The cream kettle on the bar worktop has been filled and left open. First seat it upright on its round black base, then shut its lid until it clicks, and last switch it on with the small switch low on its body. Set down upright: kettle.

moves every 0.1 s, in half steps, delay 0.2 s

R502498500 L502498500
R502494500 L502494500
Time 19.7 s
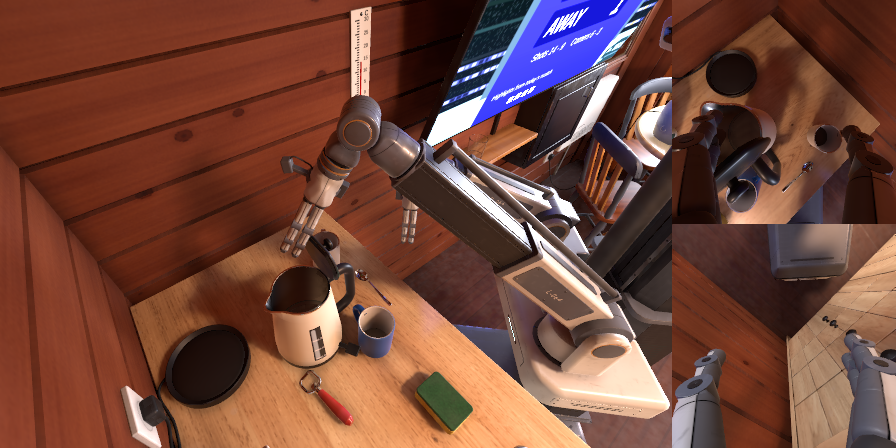C544 R549689446501600501485501401126t500425646i512574647m488574647e571637444 L475612373452587507515500599126t500575645i512426647m488426647e523576365

R502488500e500490500 L502488500e500490500
R500478498e500480500 L502476500e500478500
R500468498e500468500 L502466498e500468500
R502458500e500460500 L502458498e500460500
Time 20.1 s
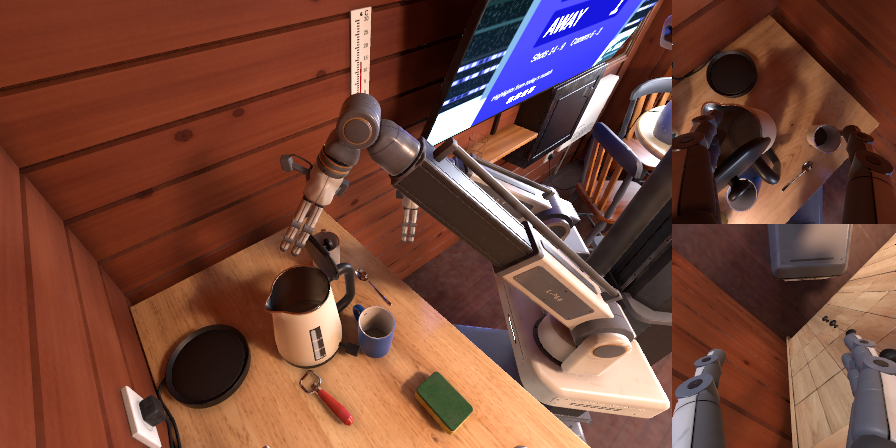C544 R549687446501600500485501401126t500425646i512574647m488574647e571635444 L475610373452587507515500599126t500575645i512426647m488426647e523573365

R502448500e502452500 L502450500e500452500
R502442500e500446500 L502442500e500446500
R502446500e500450500 L502444500e500448500
R502458500e500460500 L502456498e500460500
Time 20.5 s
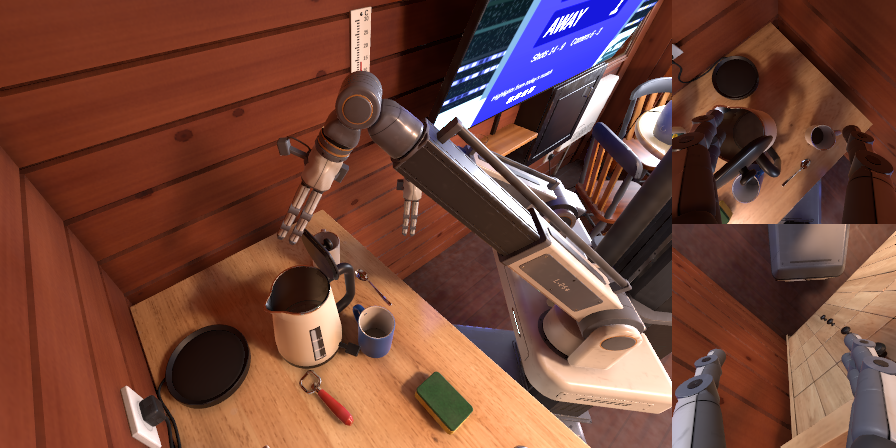C544 R549677446501600500485501401126t500425646i512574647m488574647e571626444 L475601373452587507515500599126t500575645i512426647m488426647e523564365

R502464500e500466500 L502464500e500466498
R500464498e500464500 L502464500e502466500
R500462498e500462500 L502460500e502462502
R502460500e500462500 L502460500e500462500
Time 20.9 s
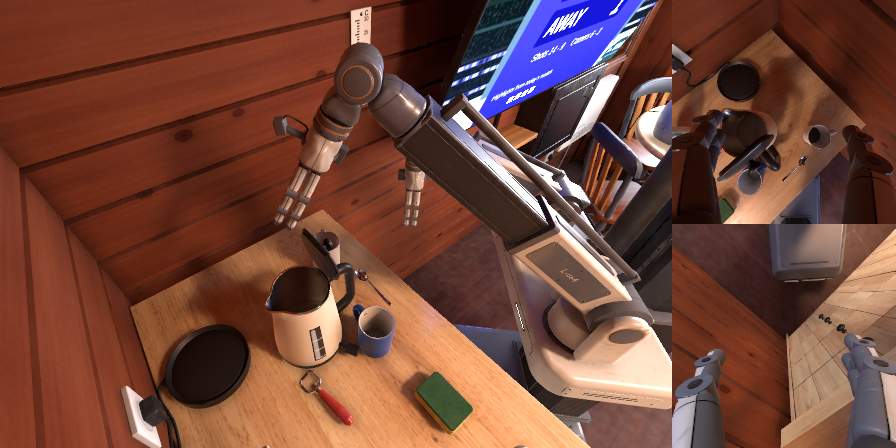C544 R549669446501600500485501401126t500425646i512574647m488574647e571618444 L475592373452587507515500599126t500575645i512426647m488426647e523556365

R502456500e502458500 L502456500e500458500
R502456500e500458500 L502456498e500460500
R502460500e500462500 L502460498e502462500
R502464500e500466500 L502464498e500466498
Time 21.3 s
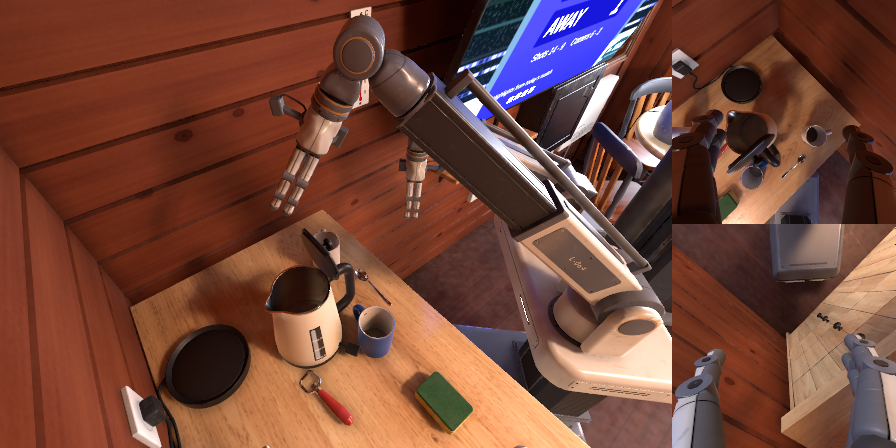C544 R549660446501600500485501401126t500425646i512574647m488574647e571609444 L475584373452587507515500599126t500575645i512426647m488426647e523547365

R502460500e500462500 L502460500e502462500
R502462498e500464500 L502460500e500462500
R502460498e500460500 L504458500e502460500
R500454500e500456500 L504454500e502456500
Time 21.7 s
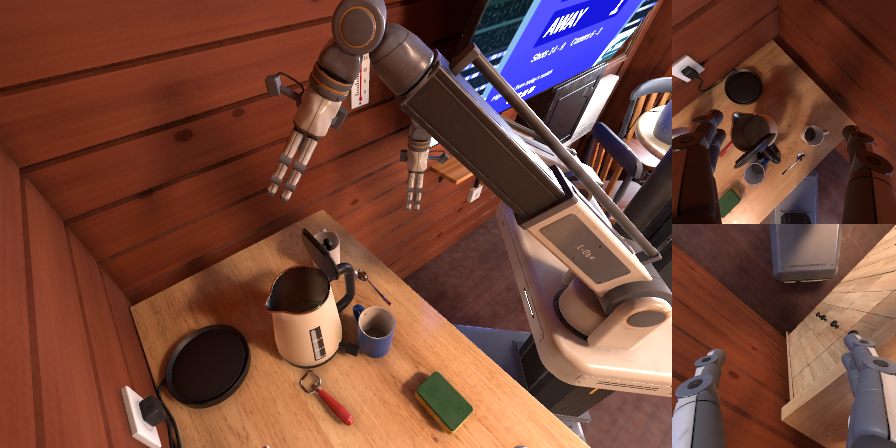C544 R549653446501600500485501401126t500425646i512574647m488574647e571602444 L475576373452587507515500599126t500575645i512426647m488426647e523540365

R500454500e500456500 L502456500e500458500
R502460500e500462500 L502460500e500462500
R502460500e502462500 L502460498e500462500
R502458500e500460500 L502456498e500460500
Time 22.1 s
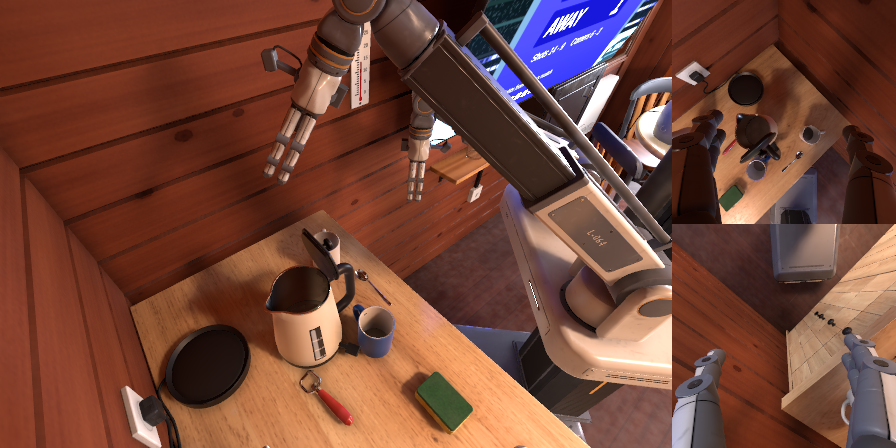C544 R549645446501600500485501401126t500425646i512574647m488574647e571593444 L475568373452587507515500599126t500575645i512426647m488426647e523532365

R502460500e500462500 L502460500e500462500
R502460498e500462500 L502460500e500462500
R502460500e500460500 L502460500e500462500
R502464500e502464500 L502464498e500464498
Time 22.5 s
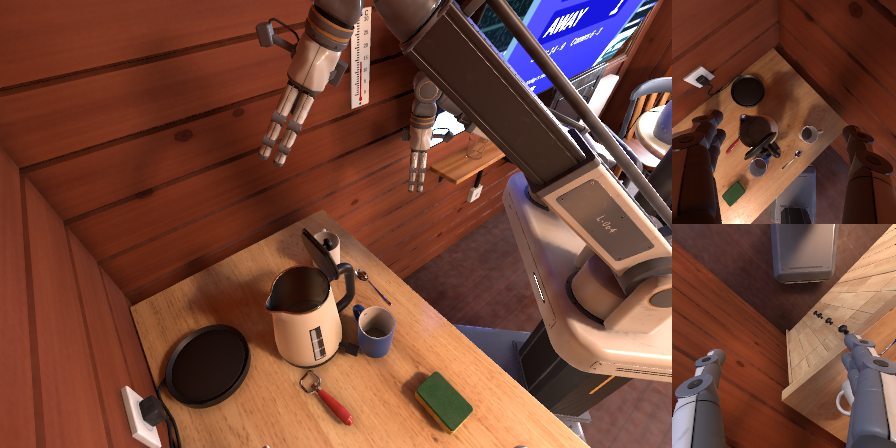C544 R549637446501600500485501401126t500425646i512574647m488574647e571585444 L475560373452587507515500599126t500575645i512426647m488426647e523524365

R502474500 L502474500
R502486498e500486500 L502484500e500486500
hold
hold
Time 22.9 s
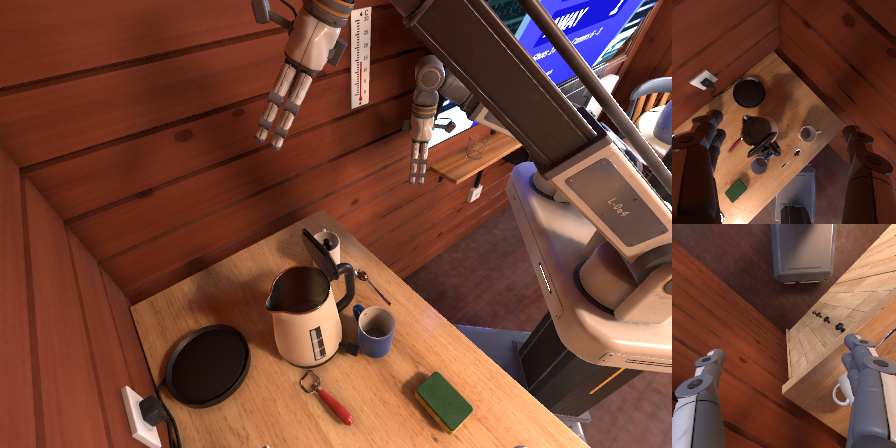C544 R549632446501600500485501401126t500425646i512574647m488574647e571580444 L475555373452587507515500599126t500575645i512426647m488426647e523518365

hold
hold
hold
R503496506 L502510502490512499500t500492500i500509500m500509500
R502496514 L500526504478526495500t500488500i500512500m500512500
